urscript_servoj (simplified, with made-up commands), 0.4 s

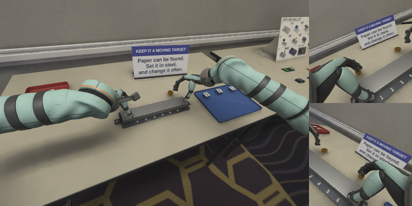R joints 63 74 -34 99 103 -66 48, 619 -249 871, -4 37 -93, 97 22 4, 54, tips 13 5 105, 20 72 106, 6 72 105. L joints 97 44 -70 108 70 -86 133, 583 -30 864, 8 -43 -90, -99 -14 -2, 66, tips 12 0 105, 20 -78 105, 5 -79 106. Torso joints 118. Base. Head -14 27. Camera 243 -23 1220, 68 -21 -70, -23 -97 7
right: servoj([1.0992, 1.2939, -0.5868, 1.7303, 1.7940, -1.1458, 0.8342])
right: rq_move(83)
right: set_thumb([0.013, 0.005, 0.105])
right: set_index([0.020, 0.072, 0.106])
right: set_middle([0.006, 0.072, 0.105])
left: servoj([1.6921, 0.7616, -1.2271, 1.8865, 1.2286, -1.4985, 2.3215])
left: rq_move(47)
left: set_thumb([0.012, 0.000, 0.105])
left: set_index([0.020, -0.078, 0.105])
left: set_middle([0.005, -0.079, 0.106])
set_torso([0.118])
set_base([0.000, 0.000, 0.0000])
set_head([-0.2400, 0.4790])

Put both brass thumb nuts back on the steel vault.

right: servoj([1.1231, 1.2411, -0.5591, 1.6701, 1.7717, -1.1537, 0.5200])
right: rq_move(113)
right: set_thumb([0.013, 0.012, 0.105])
right: set_index([0.020, 0.067, 0.106])
right: set_middle([0.006, 0.067, 0.105])
left: servoj([1.7017, 0.8040, -1.2318, 1.8874, 1.1641, -1.4396, 2.1026])
left: rq_move(97)
left: set_thumb([0.012, -0.012, 0.105])
left: set_index([0.020, -0.068, 0.105])
left: set_middle([0.005, -0.070, 0.105])
set_base([0.000, 0.000, -0.0004])
set_head([-0.2379, 0.4783])
